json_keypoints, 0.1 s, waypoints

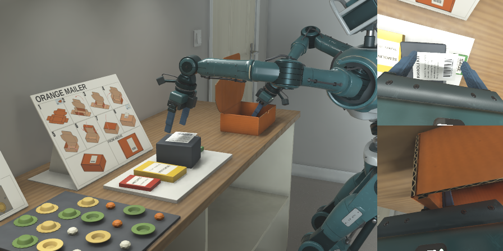R 484 -104 23, 50 0 -86, 0 100 0, 9. L 559 528 125, 26 0 -97, 0 -100 0, 97. Base. Camera -134 1888 548, 41 -87 -27, -90 -43 0
{"right": {"points": [423.7, -103.6, 127.1, 484.1, -118.8, 23.5, 484.2, -89.6, 23.4]}, "left": {"points": [528.0, 527.2, 240.7, 559.2, 469.1, 124.6, 559.7, 586.3, 125.2]}, "base": [0.0, 0.0, 0.000]}

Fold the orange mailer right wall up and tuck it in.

{"right": {"points": [421.5, -102.3, 120.3, 482.7, -131.4, 17.6, 483.5, -76.2, 17.2]}, "left": {"points": [530.2, 526.4, 239.8, 560.8, 468.6, 123.4, 561.7, 585.8, 124.5]}, "base": [0.2, 0.1, 0.000]}
